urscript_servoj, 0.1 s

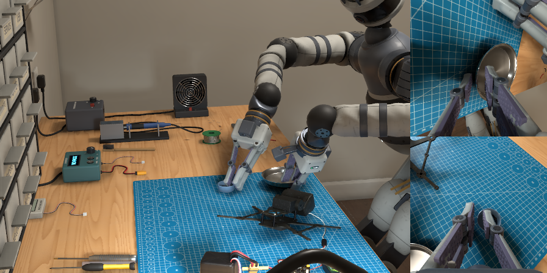R joints 123 -19 72 59 77 39 -145, 517 268 32, 45 53 -72, 81 -58 8, 14. L joints 130 87 73 108 -57 -68 -157, 382 303 31, 11 -59 -80, 13 -79 60, 21. Torso joints 347. Camera 752 1753 623, -11 -95 -31, -99 12 -3
servoj([2.1509, -0.3284, 1.2614, 1.0312, 1.3475, 0.6777, -2.5243]) # right
rq_move(225) # right
servoj([2.2623, 1.5169, 1.2810, 1.8859, -0.9965, -1.1930, -2.7371]) # left
rq_move(211) # left
set_torso([0.347])

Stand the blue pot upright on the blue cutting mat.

servoj([2.1624, -0.3265, 1.2708, 1.0337, 1.3591, 0.6875, -2.5309]) # right
servoj([2.2730, 1.5243, 1.2891, 1.8823, -0.9932, -1.2135, -2.7365]) # left
